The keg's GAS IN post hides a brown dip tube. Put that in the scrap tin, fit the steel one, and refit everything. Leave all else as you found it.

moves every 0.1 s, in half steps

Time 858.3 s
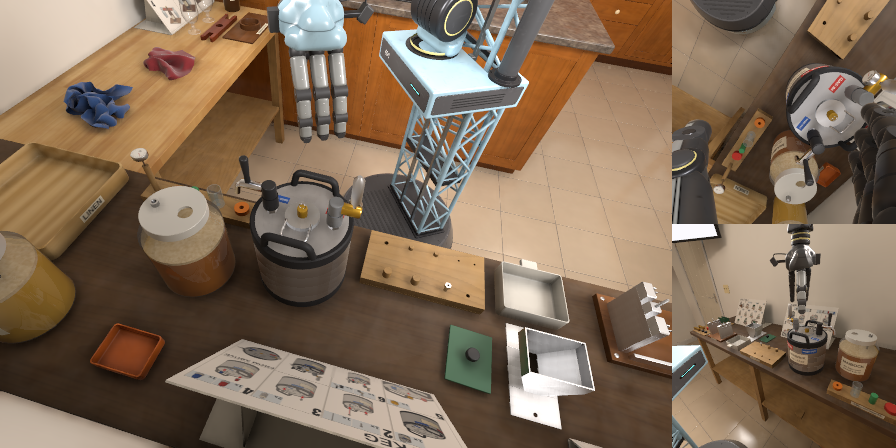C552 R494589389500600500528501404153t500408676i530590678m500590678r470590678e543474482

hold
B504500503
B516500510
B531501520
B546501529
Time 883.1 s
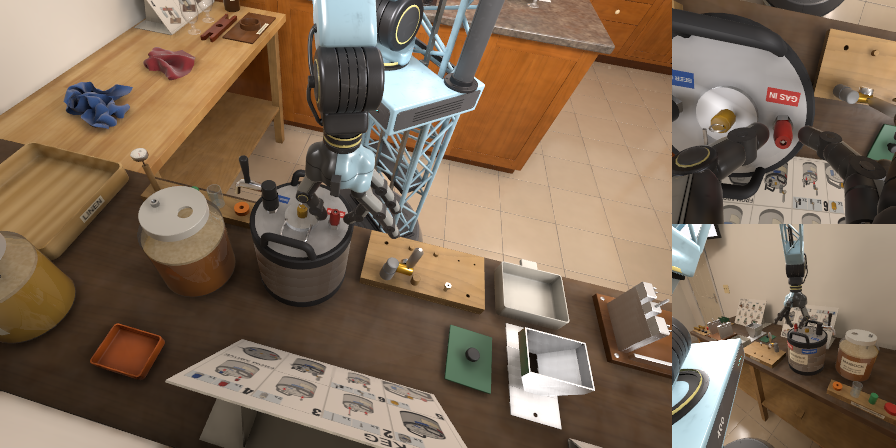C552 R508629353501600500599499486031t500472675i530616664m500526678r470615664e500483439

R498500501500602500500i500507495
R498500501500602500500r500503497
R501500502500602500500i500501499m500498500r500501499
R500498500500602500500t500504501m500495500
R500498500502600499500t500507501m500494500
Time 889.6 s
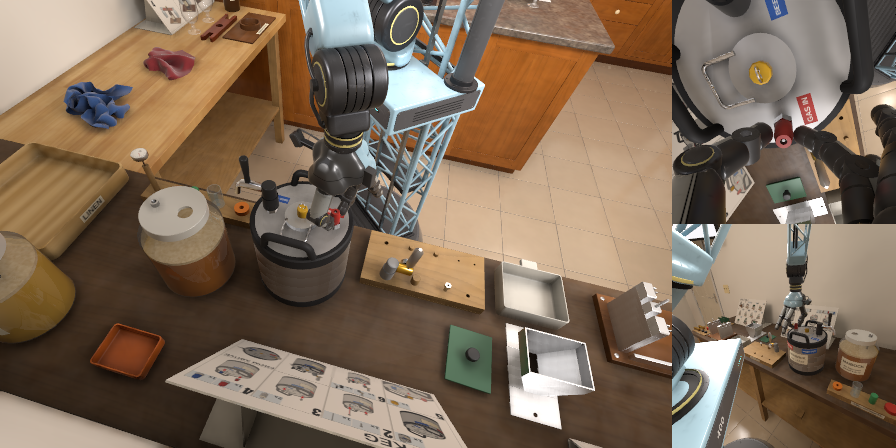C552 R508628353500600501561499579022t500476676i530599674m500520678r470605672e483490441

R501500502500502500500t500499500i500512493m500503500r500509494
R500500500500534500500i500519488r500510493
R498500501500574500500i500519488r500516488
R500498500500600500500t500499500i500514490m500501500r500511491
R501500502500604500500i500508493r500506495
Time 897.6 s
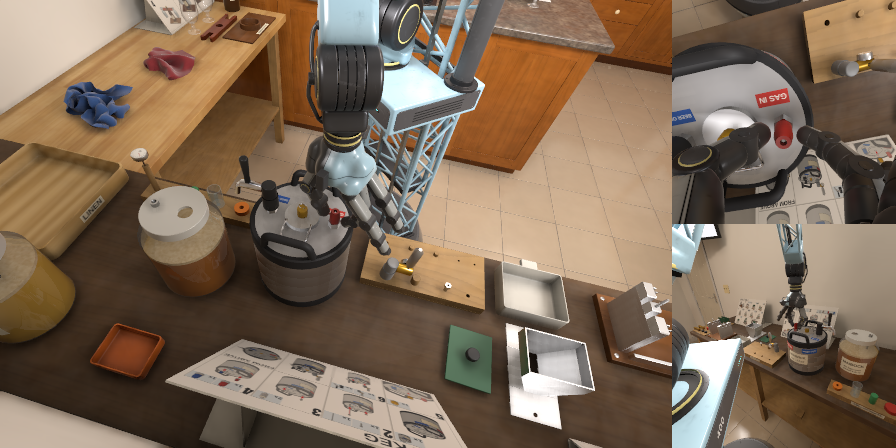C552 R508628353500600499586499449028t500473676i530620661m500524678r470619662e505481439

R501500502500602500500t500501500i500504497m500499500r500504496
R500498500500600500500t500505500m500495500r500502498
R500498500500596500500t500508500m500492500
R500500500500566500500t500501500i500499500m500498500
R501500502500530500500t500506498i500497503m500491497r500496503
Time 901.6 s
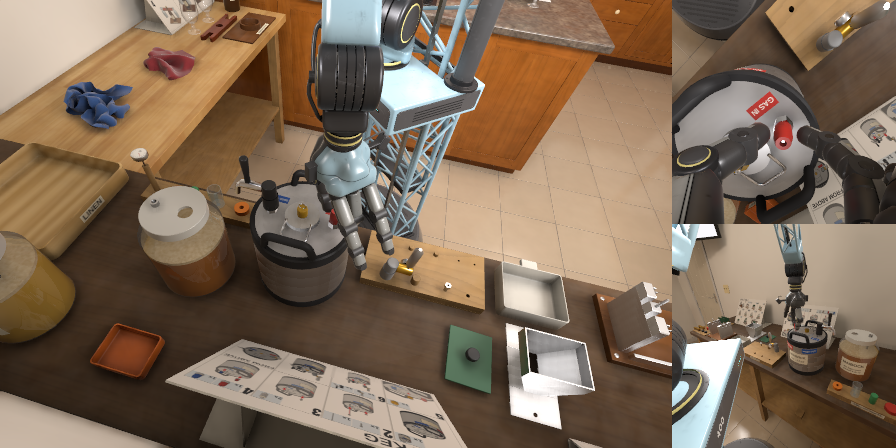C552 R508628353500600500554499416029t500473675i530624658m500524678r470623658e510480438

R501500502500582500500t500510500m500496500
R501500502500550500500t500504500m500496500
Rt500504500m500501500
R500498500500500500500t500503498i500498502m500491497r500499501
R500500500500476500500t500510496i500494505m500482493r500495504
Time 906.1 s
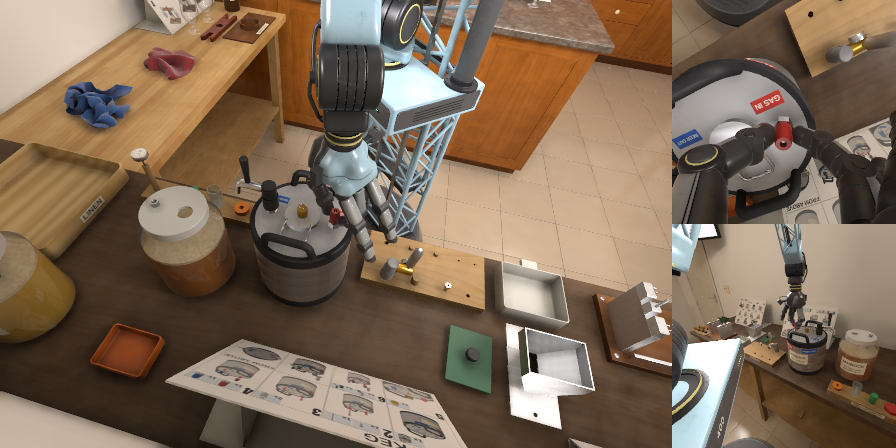C552 R508628353500600500578500437015t500480675i530613667m500517677r470610669e506481439

R499498498500398500500i500492505r500495503
R499498498500398500500r500495503
R499498498500398500500i500493504r500499501
R499498498498398501500r500498501
R499498498500398500500
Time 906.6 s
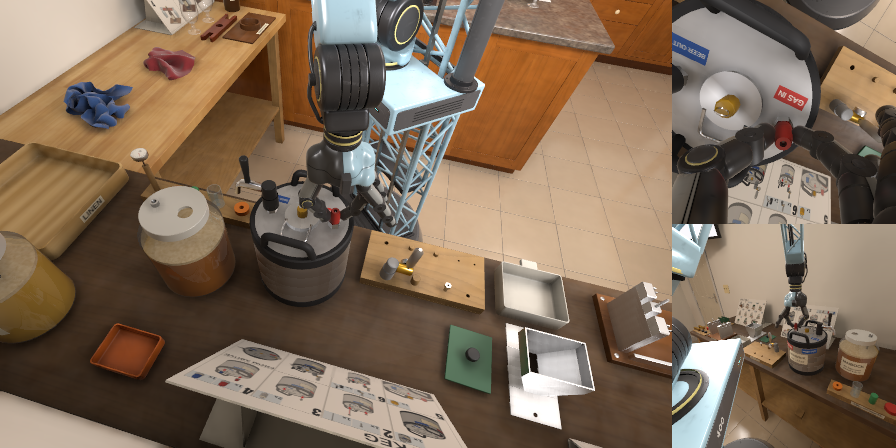C552 R508628353500600500598500522015t500480675i530602673m500517677r470605672e495484440

R499496498500396500500i500497501r500501499
R501498497500396500500t500513495i500498501m500479491r500500499
R501498497500422500500t500506498i500501500m500491497r500501500
R502498499499460498500t500499500i500502499m500499500r500499501
Rm500501500
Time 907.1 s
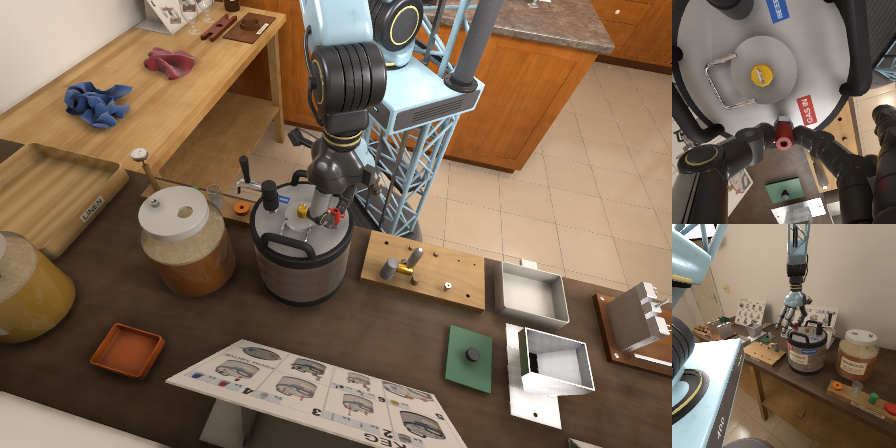C552 R508628353500600501559499581017t500479675i530600674m500519678r470605672e485489442

R502498499498504501500t500499500
R502500499500508500500m500500499
Rt500498499m500501499
R500500500500502500500t500495499m500504499
Rm500503500
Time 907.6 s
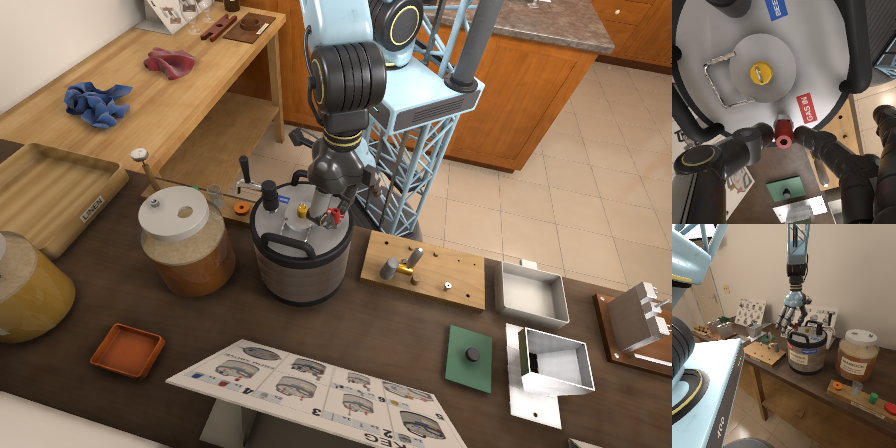C552 R508628353501600500561499579022t500476675i530601674m500521677r470603673e485489442

Rt500497500i500503499m500503500r500503498
R501500502500516500500t500499501i500513492m500502501r500511493
R498500501500554500500i500515490r500516489
R501500502500588500500i500517488m500502501r500515489
R500498500500604500500i500512490r500511491
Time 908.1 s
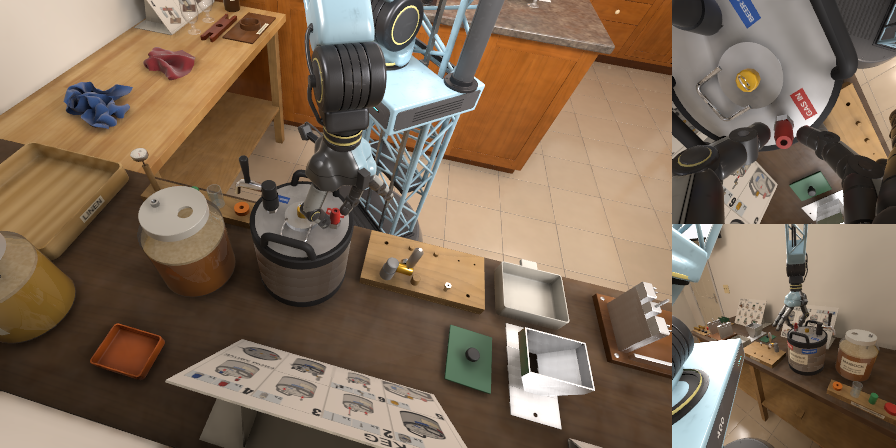C552 R508628353500600500583500555028t500473676i530616664m500524678r470617664e490486441

R501498502502604499500i500508493r500505495
R500498500500602500500i500504496r500504496
R500500500500602500500i500503498r500505496
R500500500500602500500i500502499r500505496
R500500500500602500500r500505496
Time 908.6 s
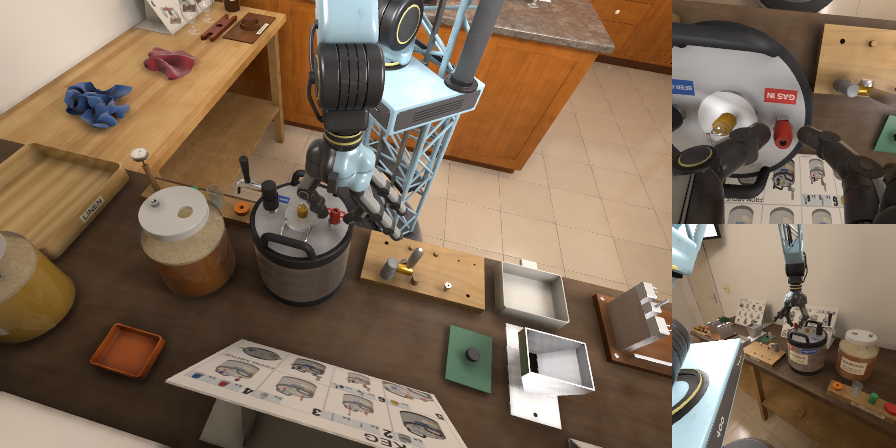C552 R508628353501600499595499468029t500473676i530625657m500525678r470623659e502482439

R501500502502602499500
R501500502502602499500
R500498500500602500500t500503500m500496500r500501499
R500498500501600502500t500505500m500495500
R501500502500590500500m500494500
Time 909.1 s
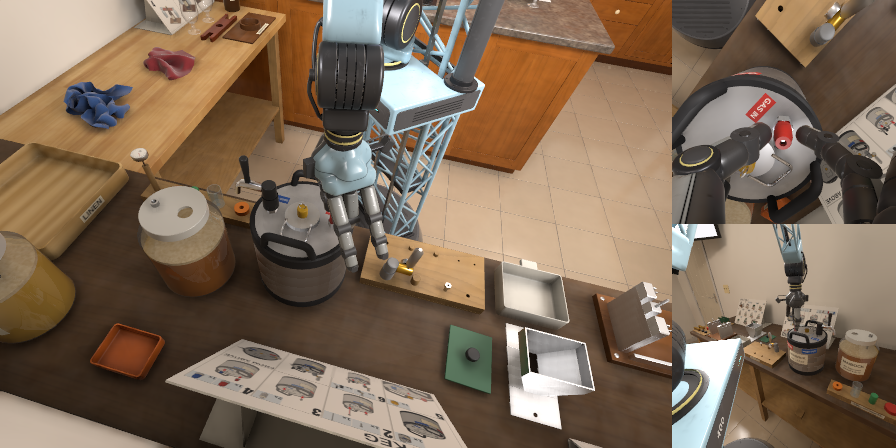C552 R508628353500600499543499410026t500474676i530624658m500523678r470624657e512480438

R500500500500560500500t500505500m500494500
R498500501500526500500t500505500m500494500
R501498502500502500500t500504498m500493497r500499501
R501500502500486500500t500510496i500497503m500484493r500495504
R500500500500452500500t500515493i500493506m500475488r500493506
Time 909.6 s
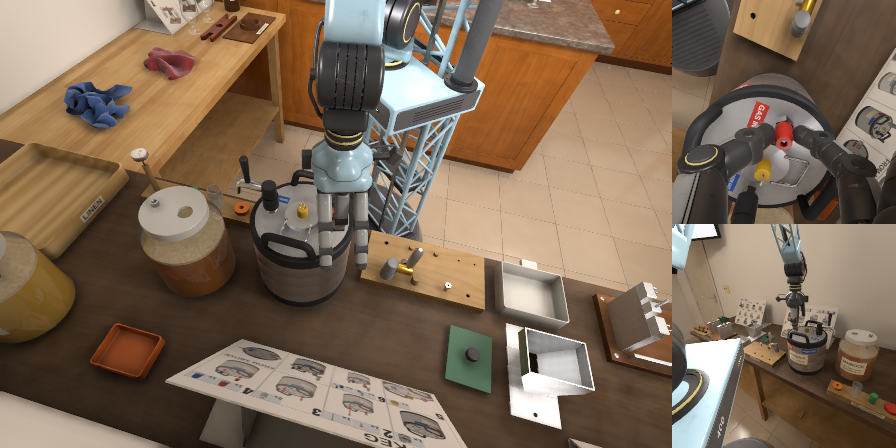C552 R509628353500600499511499401017t500479676i530624658m500518678r470623658e514479437

R500498500500420500500t500515494i500490508m500475488r500493506
R498498501500402500500t500516493i500492507m500474488r500492506
R498498501498398501500i500492506m500475489r500492506
R498498501498398501500t500516494i500492506r500492506
R497498499500398500500i500495504r500492505
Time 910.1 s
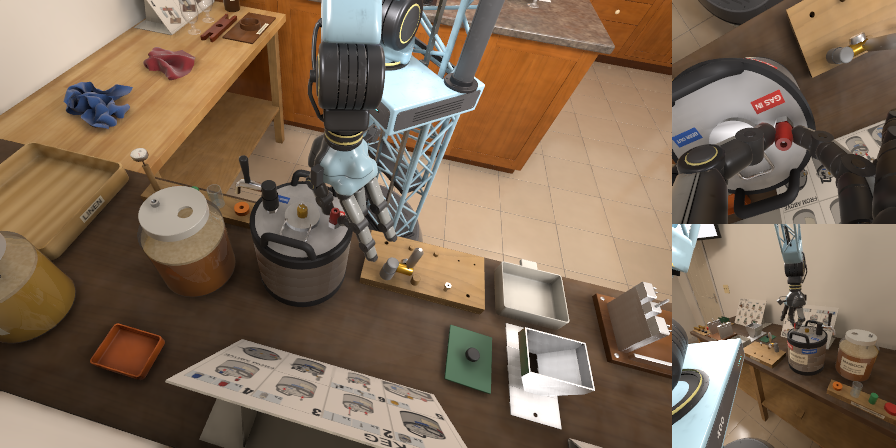C552 R509628353500600499579499439015t500479675i530610669m500517678r470612667e506481439

R499498498500398500500r500492505
R499498498500398500500
R499498498500398500500i500501499r500494504
R499498498500396500500
R499498498500396500500
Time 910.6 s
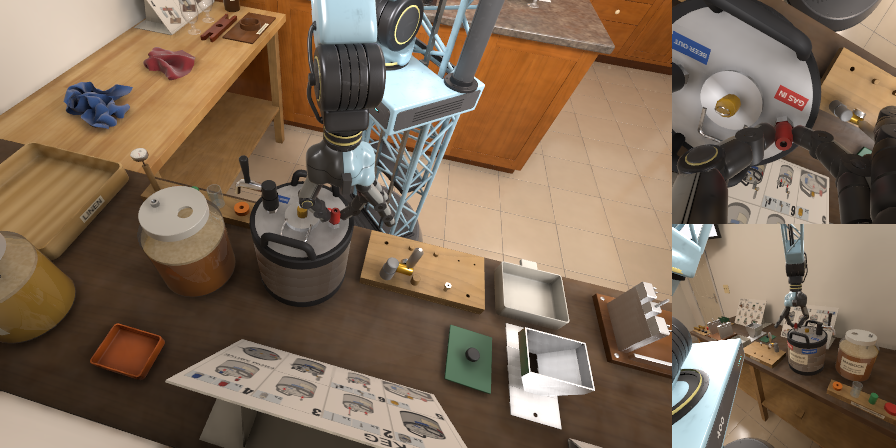C552 R508628353500600500597500523015t500479675i530605672m500517678r470602674e495484440

R501498497497396499500i500503498r500500499
R501498497499398498500t500513495m500480491r500501499
R501496497500426500500t500505498i500502499m500492497r500501499
R501498497500464500500t500499500i500501500m500501500
Rr500500501
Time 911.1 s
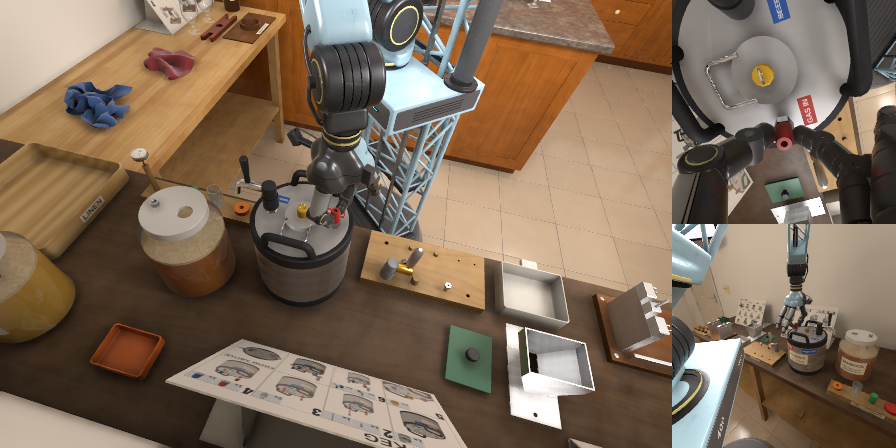C552 R508628353500600501560499580016t500479675i530605673m500518678r470602673e485489442

R502498499500510500500t500499500
R503500501500544500500t500499500m500500499
R503500501500582500500t500497500i500503498m500502500r500501499
R501498502500602500500t500494500i500508495m500505500r500505496
R500500500500604500500t500494500r500515489
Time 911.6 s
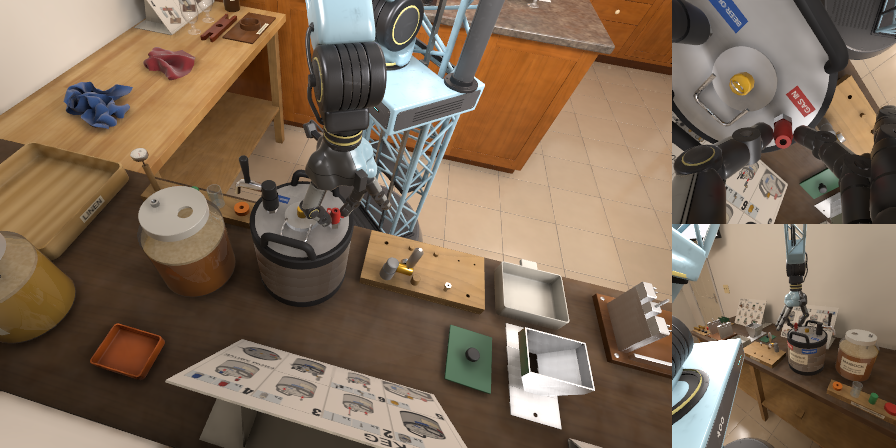C552 R508628353501600500584499554021t500476676i530604673m500521678r470601674e492486441

R500500500500604500500t500497500i500513491
R501500502500604500500i500509493
R501498502500602500500i500513489r500517486
R501498502500602500500i500511491
R500500500502602499500i500511491
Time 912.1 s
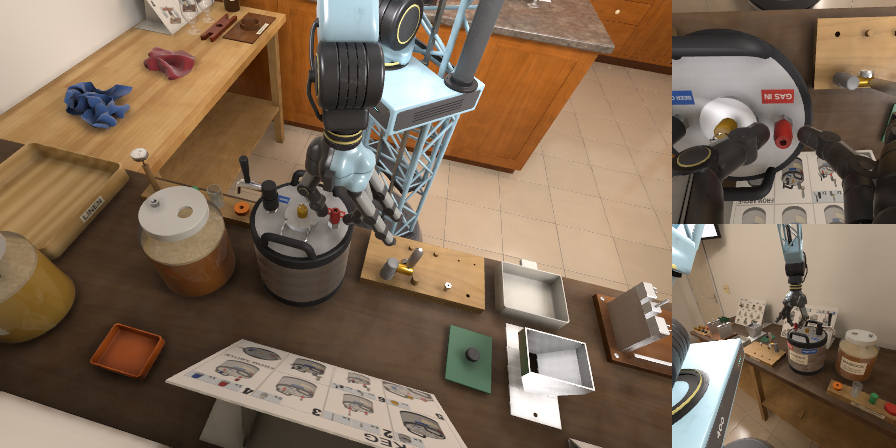C552 R508627353501600499594499467030t500472676i530615665m500525678r470614666e504481439

R501500502502602499500r500508493
R500500500500602500500t500501500m500498500
R501498502500600500500t500505500m500494500
R503500501500598500500t500508500
R500500500500572500500m500494500
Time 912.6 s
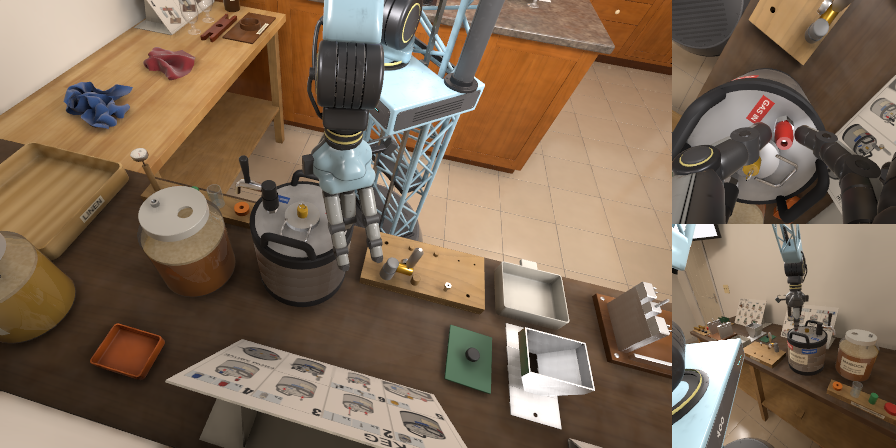C552 R509628353500600499525499403022t500476676i530625657m500521678r470621661e513479438

R500500500500540500500m500494500
R500498500500510500500t500501500m500498499
R498500501500496500500t500507497i500498502m500488495r500502498
R498500501500466500500t500513495i500494505m500479491r500498501
R498500501500432500500t500517493i500490508m500474488r500494505
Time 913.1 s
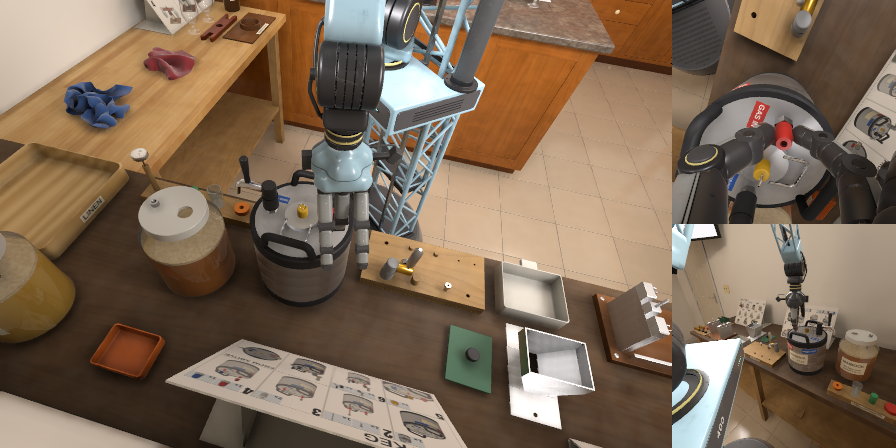C552 R509628353500600499511499401016t500479676i530624658m500518678r470620661e514479437

R498498501500406500500r500493505
R500498500500398500500t500517493i500492506r500495504
R500498500500398500500i500492505r500496503
R500498500500398500500i500492505r500494504
R500498500498398501500i500492505r500497502
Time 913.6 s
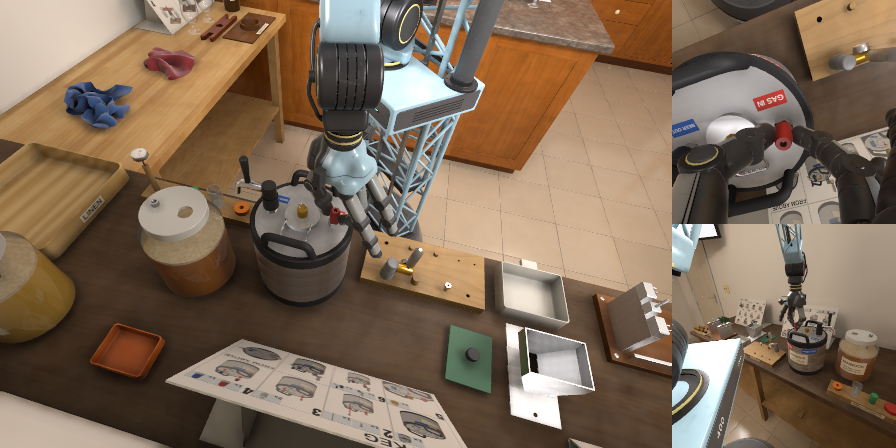C552 R508628353501600500585499447014t500480675i530609669m500517678r470610669e505481439

R499498498498398501500i500492505r500498501
R499498498500398500500i500492505r500498501
R499498498500396500500i500493504
R499498498500396500500r500496502
R499498498500396500500
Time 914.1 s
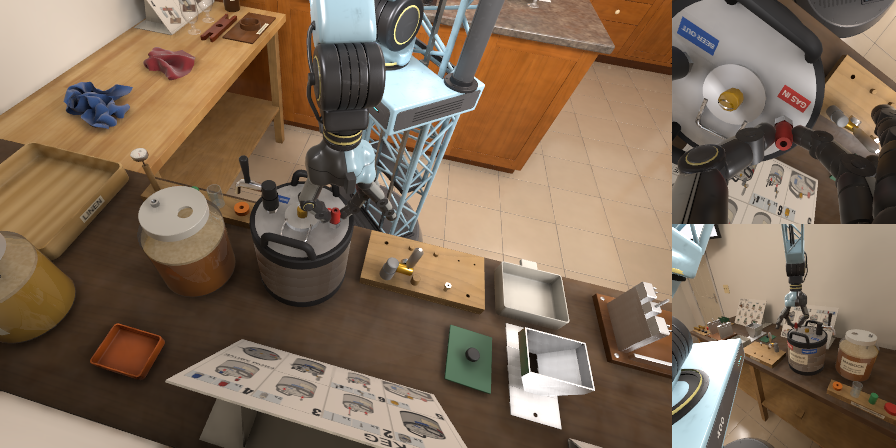C552 R508628353500600500594500534014t500480675i530599675m500517678r470605672e494485441

R501498497500396500500r500496502
R501496497499414498500t500508497m500487495r500499500
R502498499497450499500t500499500i500501500m500499500r500502499
R502498499m500501500
R502498499500502500500t500499500
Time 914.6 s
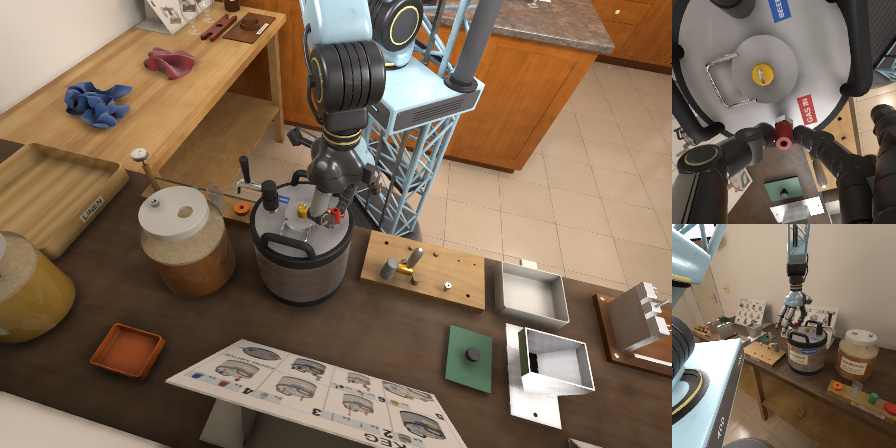C552 R508627353501600500559500581017t500478676i530599675m500519678r470604672e485488442

R502498499500526500500t500499500
R500500500500562500500i500499500m500500499
R503500501500588500500t500495500i500501499m500504500r500501499
R500500500500598500500t500494500i500511493m500506500r500510493
R498500501502600499500t500494500i500519487r500514490
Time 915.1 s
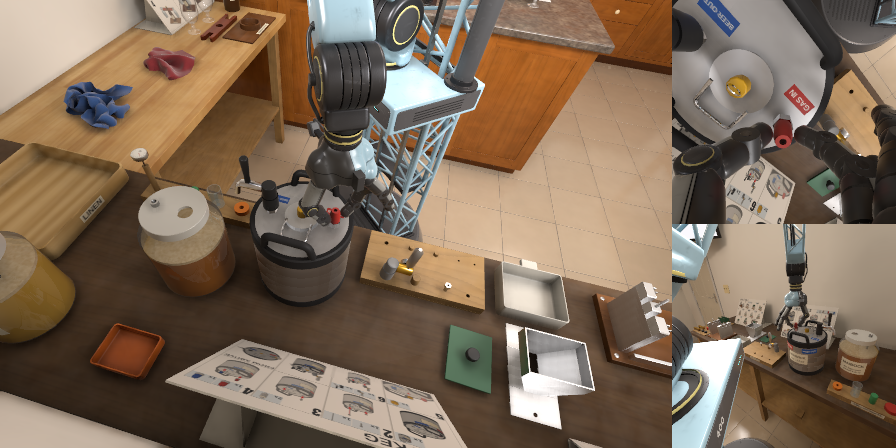C552 R508628353501600500592500540025t500474676i530601674m500522678r470607670e493485441

R501498502502600499500t500498500i500520486m500503500r500515489
R501498502500598500500t500505500i500517487m500495500r500512490
R501500502501598502500t500509500m500495500
R500500500500578500500t500510500m500495500
R500500500500542500500t500505500m500495500
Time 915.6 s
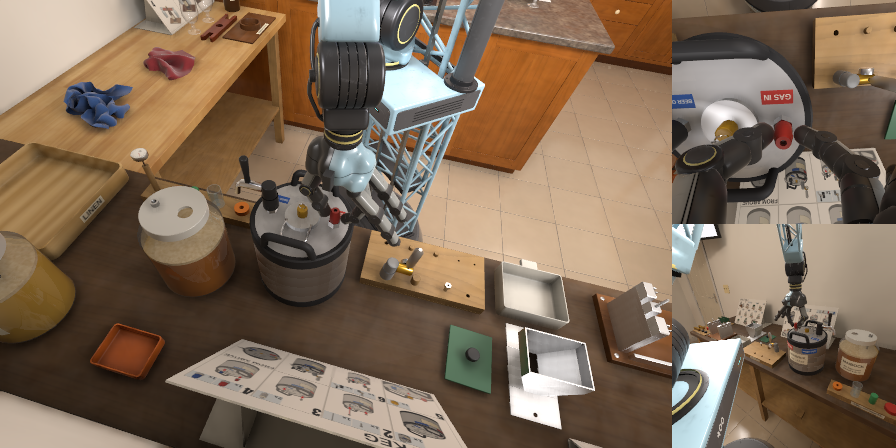C552 R508627353500600499591499459020t500478676i530624657m500521678r470624657e504481439

Rt500500499m500495500
Rt500504498i500500501m500495498r500500501
Rt500510496i500494505m500485494r500497503
R500500500500492500500t500512496i500493506r500493506
R501498502500462500500t500509497i500490509m500490496r500493506
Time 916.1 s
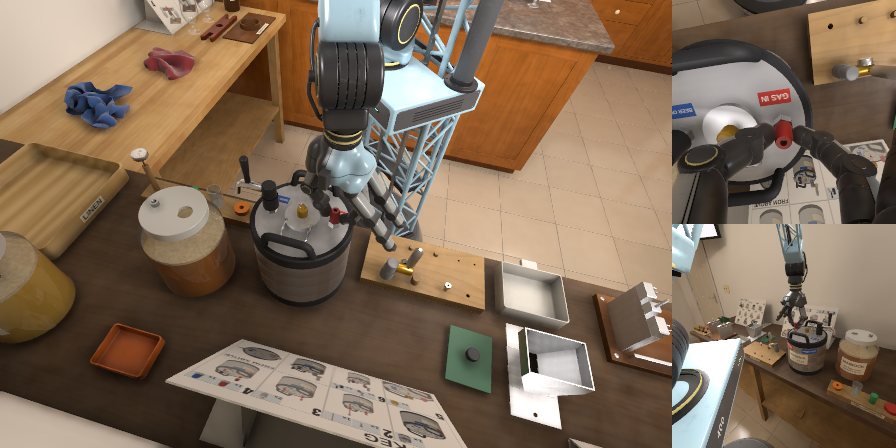C552 R508627353500600499589499455016t500479676i530618663m500518678r470622659e504481439

R501498502500428500500t500509497i500493505m500489495r500492506
R500498500500408500500t500511496i500495504m500486494r500492506
R500498500500406500500t500513495i500494504m500484493r500492506
R500498500500406500500t500514495i500493504m500481492r500492505
R500498500500406500500t500516494i500496503m500479491r500492505
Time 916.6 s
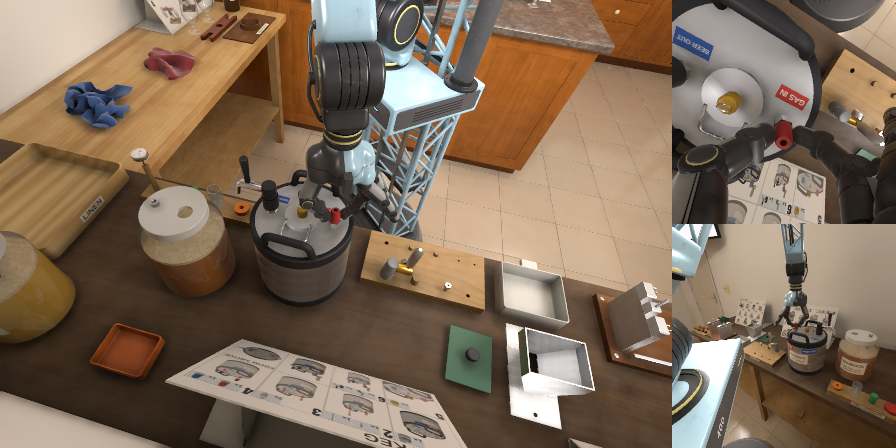C552 R508627353500600500597500526015t500479676i530608670m500517677r470610668e495484441

R500498500500406500500t500517493i500496502m500477489r500492505
R500498500500412500500i500496502r500492505
R500494500500442500500i500501499r500492504
R500494500
hold
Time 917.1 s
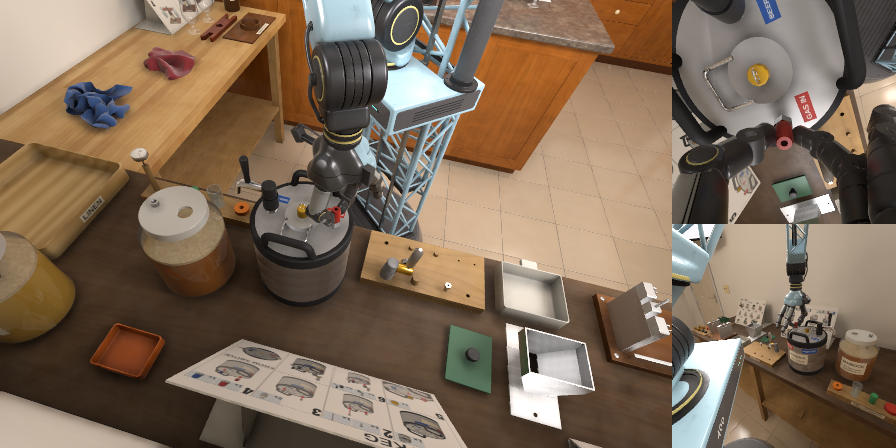C552 R508627353500600501566499575014t500480675i530601674m500517677r470598675e487488442

Rt500514494i500506496m500480491r500496502
R498498501499500498500t500509497m500487495r500496502
Rt500507498m500490497
hold
Rm500489496
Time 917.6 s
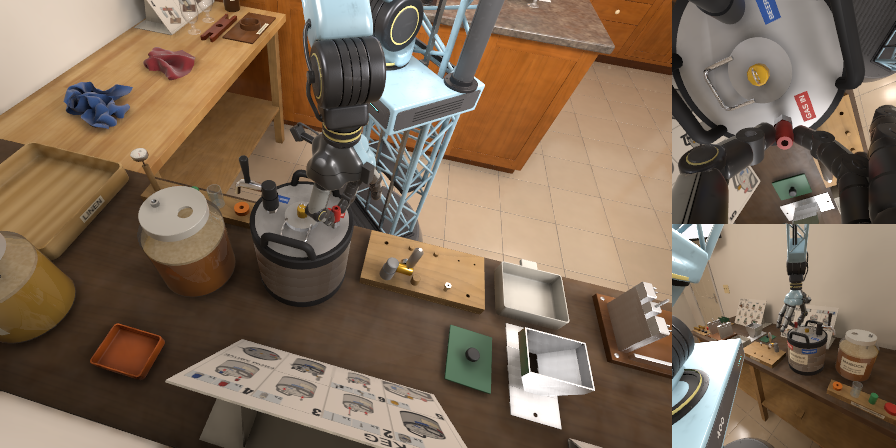C552 R508626353501600500566499575015t500480675i530602674m500518678r470594677e487487442

R502492499
R500474500
R500454500
R500440500
R516444506500504500500
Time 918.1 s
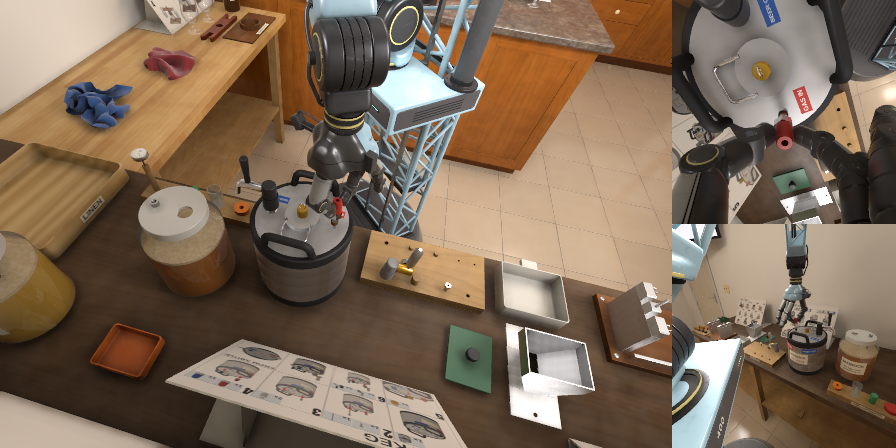C552 R508619353501600500566499575016t500480676i530602674m500518678r470594677e489485446

R547458516500512500500t500509497m500486495r500501499
R578478527501522502500t500510496m500484493
R597494531501530502500t500512495m500481492
R602506531502534499500t500514495m500479491
R596514529501536497500t500515494m500477490
